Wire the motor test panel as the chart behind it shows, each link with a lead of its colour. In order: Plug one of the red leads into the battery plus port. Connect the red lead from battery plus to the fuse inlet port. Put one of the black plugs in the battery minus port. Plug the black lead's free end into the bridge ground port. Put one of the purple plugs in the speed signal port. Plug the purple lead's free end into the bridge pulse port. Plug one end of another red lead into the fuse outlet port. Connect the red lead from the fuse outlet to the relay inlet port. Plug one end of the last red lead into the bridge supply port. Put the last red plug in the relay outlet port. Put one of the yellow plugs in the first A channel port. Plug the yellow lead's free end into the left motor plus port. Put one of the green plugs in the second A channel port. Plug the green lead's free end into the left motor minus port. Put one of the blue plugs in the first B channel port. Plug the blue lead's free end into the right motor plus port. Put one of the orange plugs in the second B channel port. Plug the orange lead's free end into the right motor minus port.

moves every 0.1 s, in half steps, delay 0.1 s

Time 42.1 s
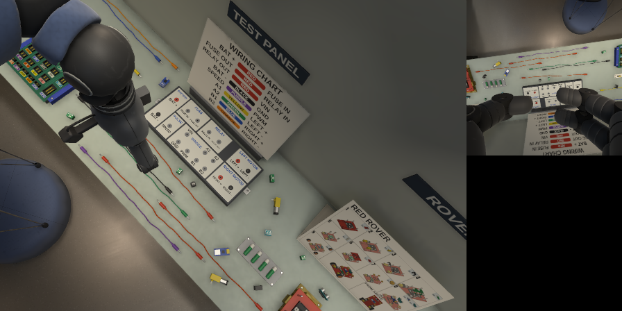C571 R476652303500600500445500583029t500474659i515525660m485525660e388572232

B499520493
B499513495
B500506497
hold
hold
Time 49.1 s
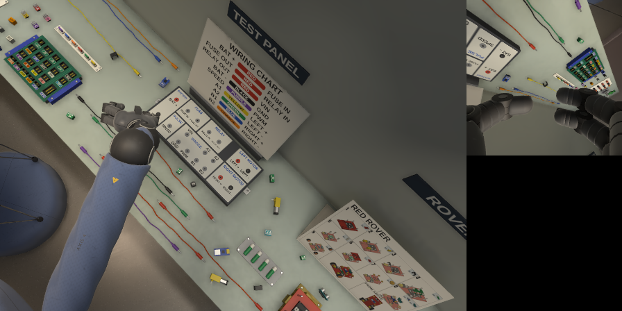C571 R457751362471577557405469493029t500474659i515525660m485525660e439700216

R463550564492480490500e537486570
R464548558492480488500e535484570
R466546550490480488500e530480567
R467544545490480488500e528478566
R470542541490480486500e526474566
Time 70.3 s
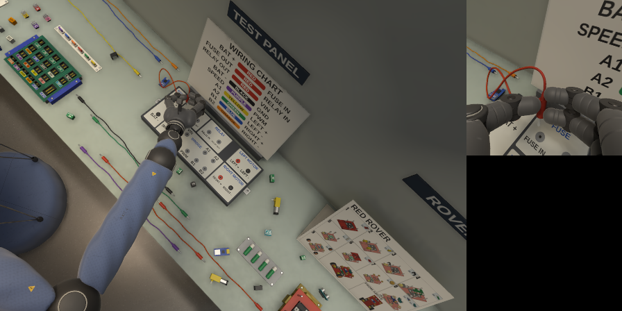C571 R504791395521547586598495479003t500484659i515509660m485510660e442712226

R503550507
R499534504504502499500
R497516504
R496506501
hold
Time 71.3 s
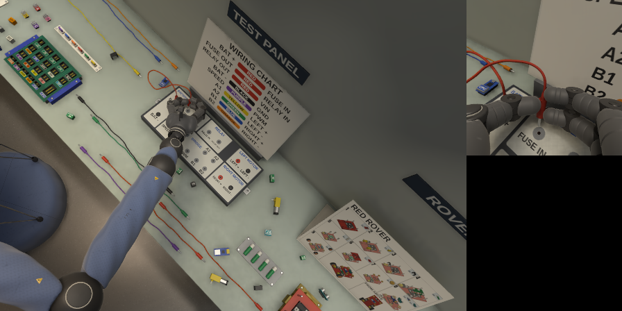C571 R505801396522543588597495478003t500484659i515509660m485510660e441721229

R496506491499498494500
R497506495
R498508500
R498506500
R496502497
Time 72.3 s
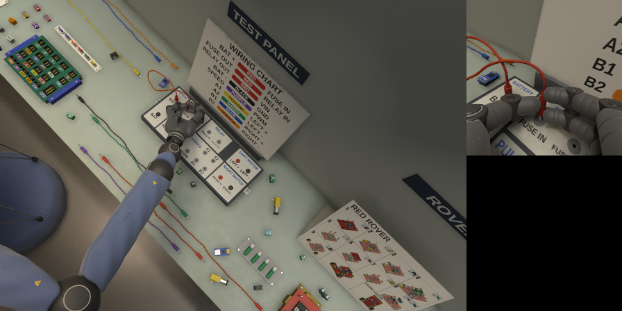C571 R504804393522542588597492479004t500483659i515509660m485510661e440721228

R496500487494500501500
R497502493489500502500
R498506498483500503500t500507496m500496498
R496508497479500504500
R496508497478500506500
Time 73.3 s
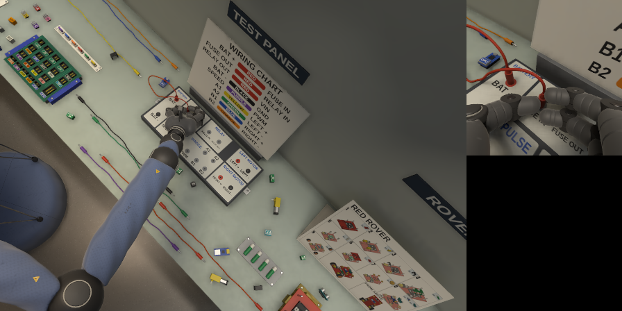C571 R504807390519562576598493481001t500483659i515509658m485505658e444714232

R498514500e506496511
R498506500500500500500
R498496500505500497500
R498490502
R498484502
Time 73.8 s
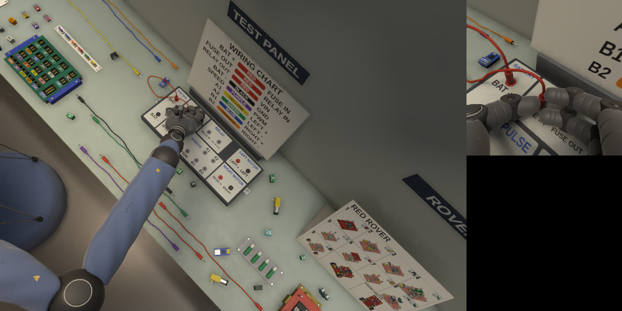C571 R504807390519562576598493481001t500483660i515509659m485505658e444713231

R497484504
Ri500495499
Rm500499500
hold
R498496500
R498496502500500500500t500507497
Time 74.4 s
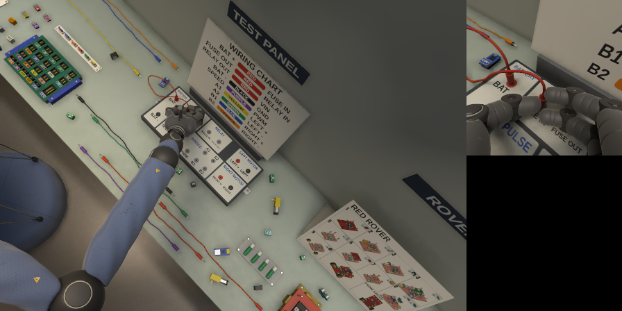C571 R504806389519562576598492481000t500484659i515509660m485504658e444713231

R498496502
hold
Ri500494497m500499500
R498496500
hold
hold
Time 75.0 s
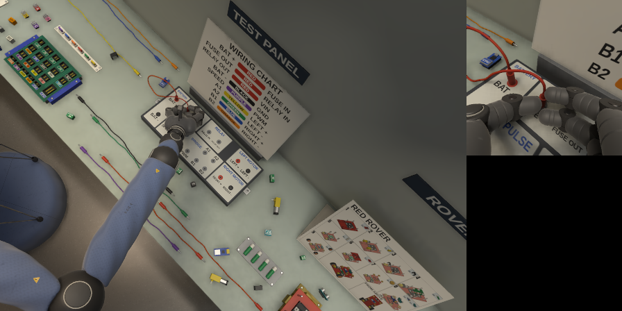C571 R504806389519562576598493481000t500485660i515510661m485503658e444713230

hold
R498496502
R499494504t500502497i500499498m500505501
R501492506t500494500i500508499m500514502
Rt500490500i500514500m500520502
Rt500489500i500514500m500517501
R498496502
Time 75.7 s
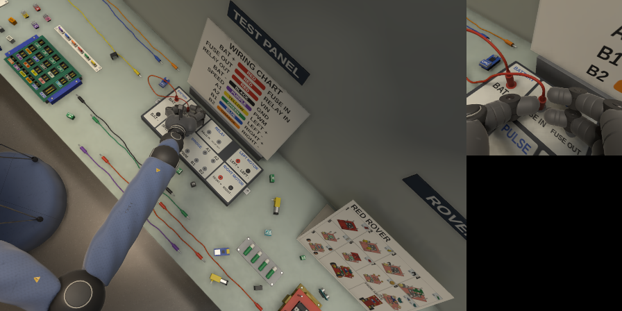C571 R504805390519562576598493481012t500480659i515516660m485514660e444713231

Rt500497499
hold
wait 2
R496496499
R495492495
R496484489
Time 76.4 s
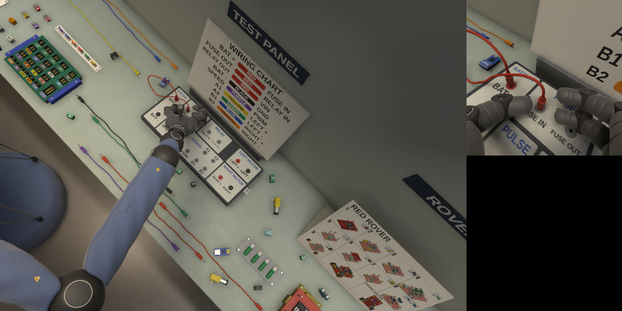C571 R504805390519562576598493481029t500473658i515525660m485524660e444713231

R494466480
R488450475500498498500
R480436476496492491500
R469432480489482482500e495456475
R449444492478466465500
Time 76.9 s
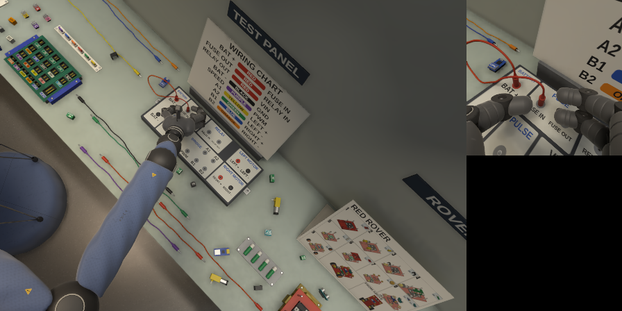C571 R501794384519563575598488485029t500473658i515525660m485524660e442705223

R432464503469450451500
R420484511464436442500
R414494514461428440500e520456534
R411498516460424441500e524452545
R411496518460422443500e526454556
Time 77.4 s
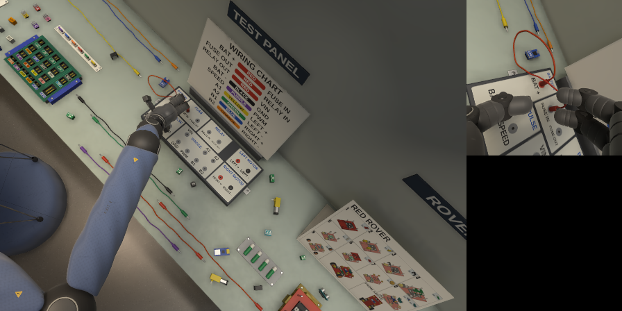C571 R484788385516573566579451536029t500474658i515525660m485524660e444696226

R411498516462418446500e527458560
R411498518463414450500e527456570
R411498516462414454500e526458576
R411496518463412458500e525450582
R411506516464408463500e523456590
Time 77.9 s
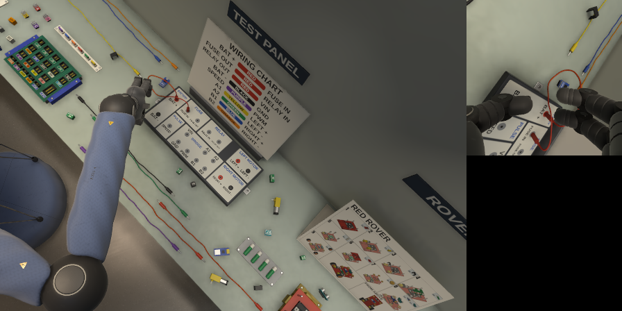C571 R462788388512586549502450587029t500474658i515525660m485524660e450684241

R411508518466406465500e520454596
R411516518467406469500e518458605
R410524515468404474500e515468613
R413526516470402478500e511470612
R411532516471402482500e506476617
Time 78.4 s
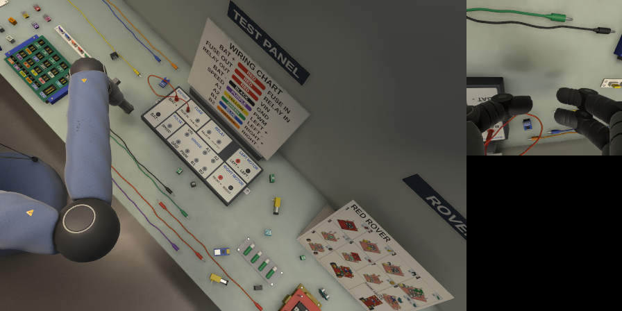C571 R438792392506595529421486560029t500474658i515525660m485524660e455673267

R411532516474402487500e500480618
R411528516475400491500e496484617
R414532514477402494500e492490617
R420534513478408498500e486492617
R431536511482422501500e484502603
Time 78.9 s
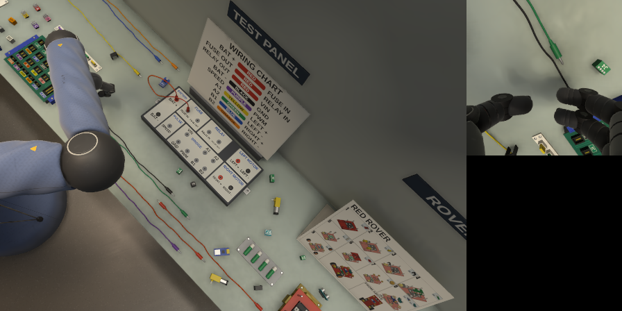C571 R415801395500600509404502473029t500474658i515525660m485524660e455667300

R445536510487436504500e484512582
R462530505491456504500
R475520503495474503500
R487506502498488502500
R494500501
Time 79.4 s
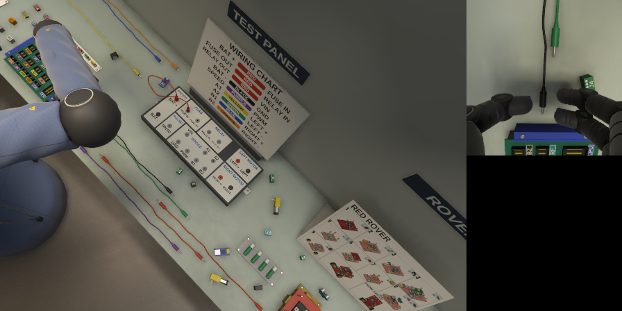C571 R402810397496600496431495428029t500474658i515525660m485524660e451668320

hold
hold
R498516502500502498500t500507500i500495500m500495500
R497534504
R497538504500502500500t500506500i500495500m500495500
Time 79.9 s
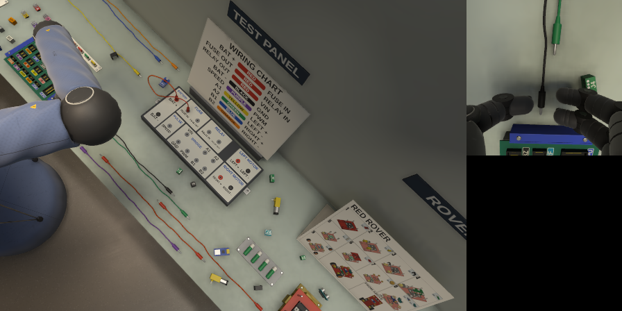C571 R402813397497600496431495428024t500477658i515523660m485522660e451669321

R500530502t500503500i500495500m500495500
R498518500t500502500i500495500m500495500
R496508501t500502500i500495500m500495500
R496502501t500503500i500495500m500495500
Rt500504500i500495500m500495500
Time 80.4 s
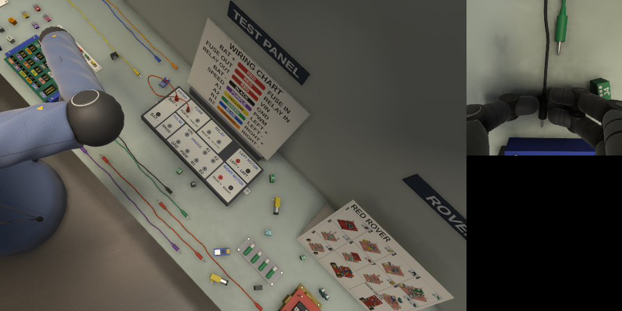C571 R402819397496600496430495428011t500482658i515515660m485515660e452675322

Ri500495500m500495500
Rt500501500i500495500m500498500
Ri500499500
Rt500502499i500498499m500497499
Rt500504498i500497498m500496498
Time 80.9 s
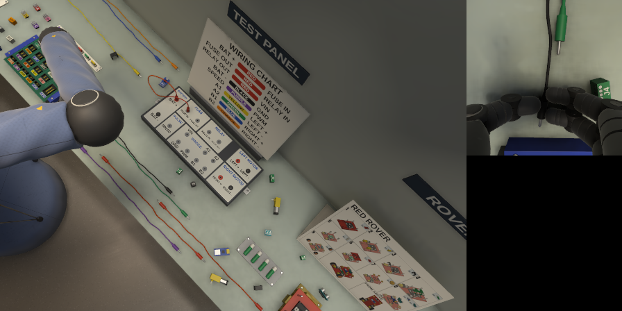C571 R402819397496600496430495428006t500484659i515511661m485512661e452675322

Rt500505497m500495497
Ri500496498
R498492502t500505498
R498484500500502500500
R502468500502508498500
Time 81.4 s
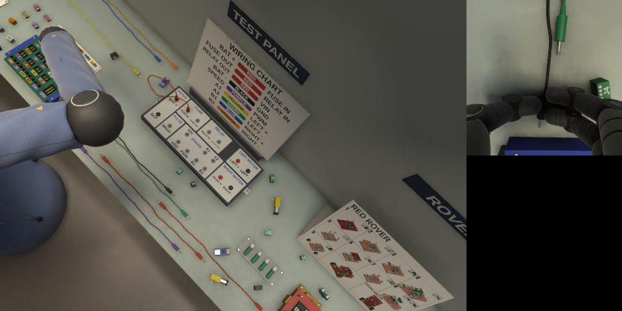C571 R402818397496600496430495429004t500485658i515511660m485511660e452675322

R508450500504516499500e503470472
R523426496509538498500e509460441
R536410495515562497500e513460409
R548404493521580498500e514466385
R556406493524592503500e512478372
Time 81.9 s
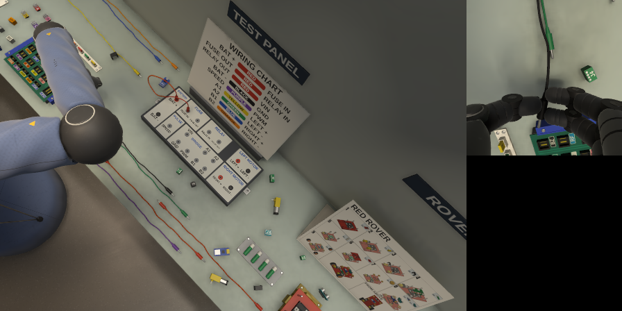C571 R409801397499600506409502458003t500485658i515510660m485511660e454666310

R560408493527596507500e507488367
R560416495530598512500e503498366
R560422495531598518500e499512367
R560428493532596523500e494520371
R560444493534594527500e490528372
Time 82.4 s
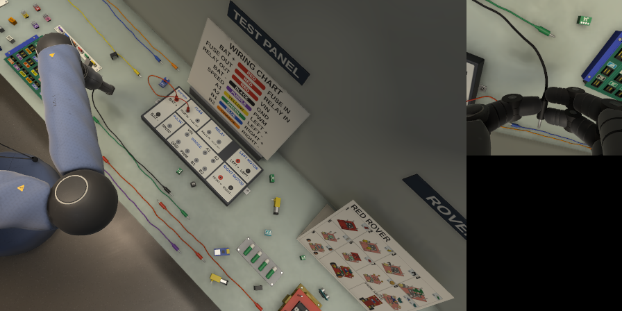C571 R426778396505595531411491545003t500485658i515510660m485511660e455663276

R560458493537592531500e485540377
R560476493538590536500e483556387
R560488493539588540500e480566390
R560498493540584544500e476572393
R560504493542580549500e472574401
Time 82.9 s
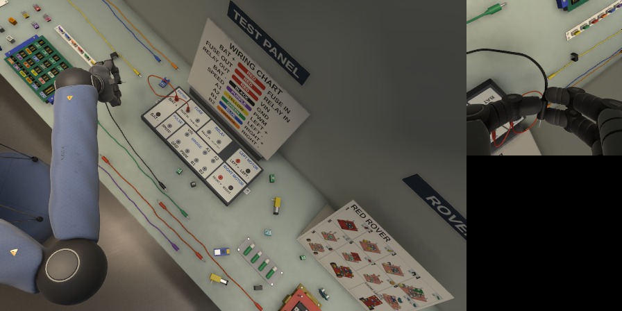C571 R443770394512583554481449584003t500485658i515510660m485511660e451673246

R558516493543578553500e469578408
R560528493544574557500e470576415
R560540493547570562500e465576426
R558550493549566564500e466578432
R559550491546562566500e469574449
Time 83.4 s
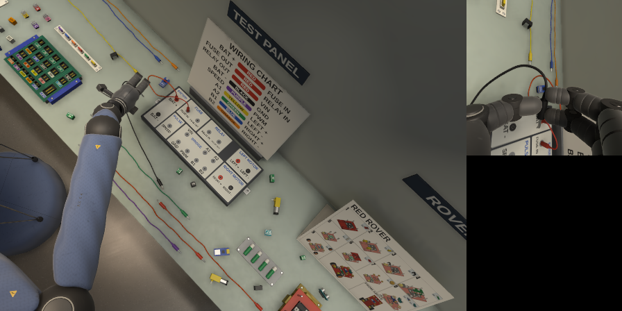C571 R460777393517566573564436543003t500485658i515510660m485511660e444691225

R556554493544556566500e474572465
R548558495540544557500e480566478
R538562495534534547500e484564489
R527562497527526538500e488558498
R521560498523520531500e493548505
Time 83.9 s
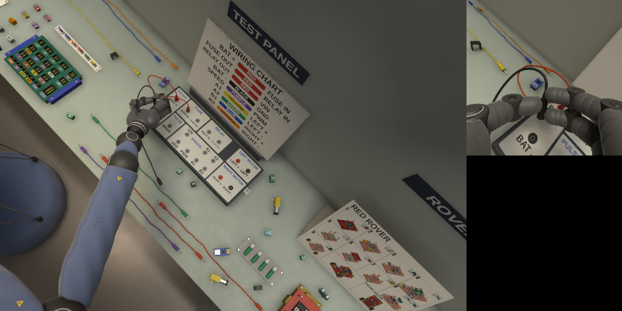C571 R474791391521549585596475490003t500485658i515510660m485511660e438708217

R512546500516514521500
R506528501510508512500
R500512502505504505500
hold
hold
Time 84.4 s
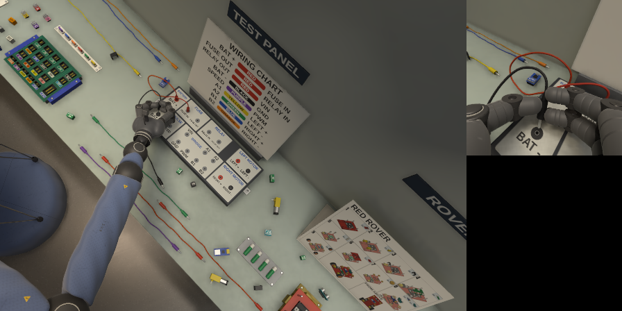C571 R477801391522543588597491479003t500485658i515510660m485511660e437716218

hold
hold
hold
hold
hold
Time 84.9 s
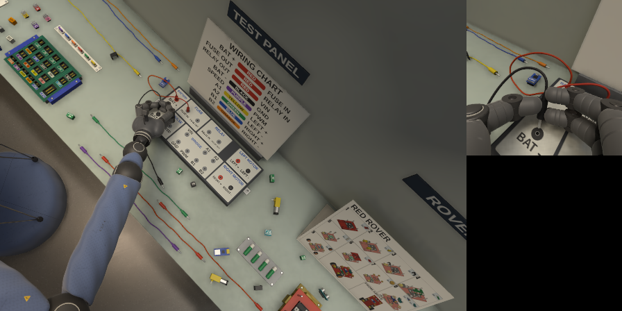C571 R477801391522543588597491479003t500485658i515510660m485511660e437716218

hold
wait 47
R496500497500498498500
R496506497
R495508495498498498500
R494508497499498496500
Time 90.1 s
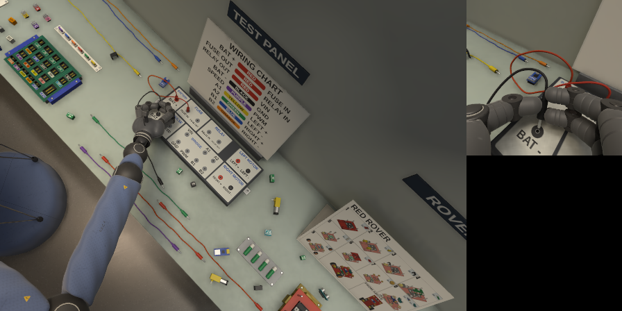C571 R477802390522542588598490481003t500485658i515510660m485511660e437717218

R496508499
R498508502
R498506500
R496502497
R495498493
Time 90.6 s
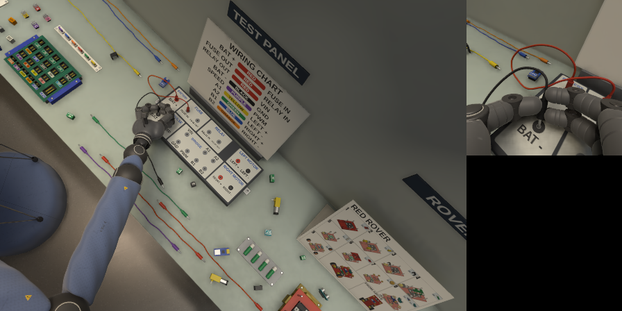C571 R476804390522542588598488481003t500485658i515510660m485511660e437718218

R494496489
R495496485
R495498485
R495500485498500500500
R495500485496500501500
